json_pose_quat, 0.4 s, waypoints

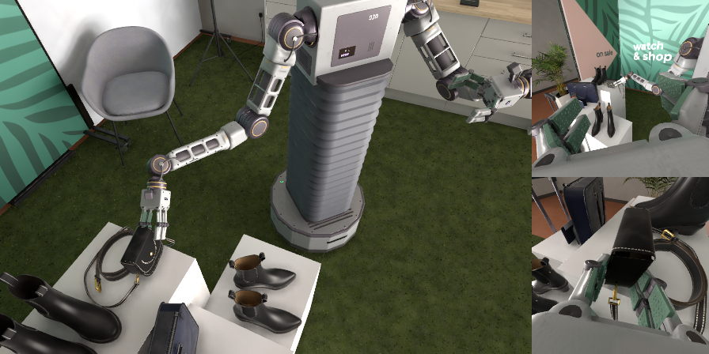R 390 -886 57, 78 -36 -51, -52 -83 -21, 44. L 534 67 427, -22 -97 -9, -95 19 24, 112. Camera 1056 -718 1021, -60 22 -77, 36 93 -2
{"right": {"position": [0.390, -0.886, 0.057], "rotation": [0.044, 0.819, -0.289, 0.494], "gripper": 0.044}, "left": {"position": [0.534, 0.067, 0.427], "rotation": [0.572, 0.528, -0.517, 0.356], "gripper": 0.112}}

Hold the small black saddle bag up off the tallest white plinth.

{"right": {"position": [0.390, -0.886, 0.061], "rotation": [0.046, 0.819, -0.288, 0.494], "gripper": 0.035}, "left": {"position": [0.534, 0.063, 0.427]}}
